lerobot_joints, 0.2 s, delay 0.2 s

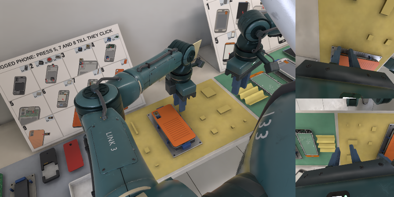R joints 82 58 -88 121 -97 88 -126, 385 -221 920, 0 0 -100, -17 99 0, 30. L joints 81 -2 -97 67 83 -84 156, 479 -58 858, 1 6 -100, -100 6 0, 24. Torso joints 392. Base. Camera 39 223 1422, 66 -26 -70, -47 -87 -13
{"right_j1.pos": 81.7, "right_j2.pos": 57.5, "right_j3.pos": -88.1, "right_j4.pos": 120.8, "right_j5.pos": -96.7, "right_j6.pos": 87.9, "right_j7.pos": -126.4, "right_grip.pos": 27, "left_j1.pos": 81.0, "left_j2.pos": -1.5, "left_j3.pos": -96.6, "left_j4.pos": 66.9, "left_j5.pos": 82.7, "left_j6.pos": -83.6, "left_j7.pos": 156.2, "left_grip.pos": 22, "t1.pos": 392.0, "forward.pos": 0.0, "left.pos": 0.0, "turn_left.pos": 0.0}

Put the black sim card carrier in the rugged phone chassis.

{"right_j1.pos": 81.7, "right_j2.pos": 57.5, "right_j3.pos": -88.1, "right_j4.pos": 120.8, "right_j5.pos": -96.6, "right_j6.pos": 87.8, "right_j7.pos": -126.4, "right_grip.pos": 27, "left_j1.pos": 83.8, "left_j2.pos": 0.2, "left_j3.pos": -92.8, "left_j4.pos": 70.0, "left_j5.pos": 84.8, "left_j6.pos": -86.1, "left_j7.pos": 156.7, "left_grip.pos": 56, "t1.pos": 392.0, "forward.pos": 0.0, "left.pos": -0.2, "turn_left.pos": 0.0}
